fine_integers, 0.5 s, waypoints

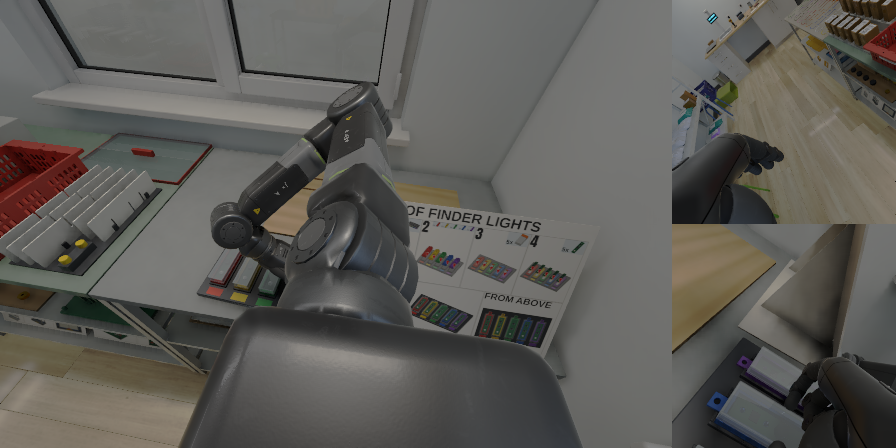R 140 -410 45, -1 -12 -99, -100 6 0, 19, tips 18 23 107, 18 69 108, 6 45 63, -10 43 56, -22 42 51. L 517 139 524, 0 0 -100, -100 0 0, 96, tips 15 12 123, 21 -106 124, 4 -106 125, -13 -107 122, -28 -104 102. Base. Head -81 47. Camera 23 -81 601, 7 -67 -74, -99 -15 4
14017,-40956,4507,20947,-22183,1299,1914,1756,2266,10737,1792,6864,10787,649,4496,6257,-1030,4303,5588,-2181,4197,5113,51732,13902,52412,-22198,22218,35,9600,1506,1201,12308,2109,-10565,12424,399,-10619,12530,-1253,-10691,12154,-2813,-10437,10222,0,0,0,-14197,8192

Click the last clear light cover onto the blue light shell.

14014,-40942,4118,20945,-22180,1298,2183,1744,2015,10740,1791,6971,10792,650,4498,6249,-1043,4322,5547,-2139,4198,5120,51744,13897,52392,-22203,22222,36,9600,1506,1201,12308,2109,-10565,12424,399,-10619,12530,-1253,-10691,12154,-2814,-10437,10222,9,6,2,-14195,8192
